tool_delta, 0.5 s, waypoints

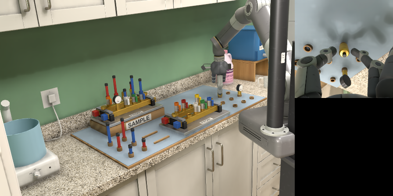R 377 559 1754, 1 100 5, 17 -5 98, 37, tips 0 -32 176, 30 123 159, 0 29 178, -30 124 157. Camera 1502, -3 31 95, 100 9 0

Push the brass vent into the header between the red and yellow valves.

R500500500500500499472t500513497i500501499m500483496r500498503
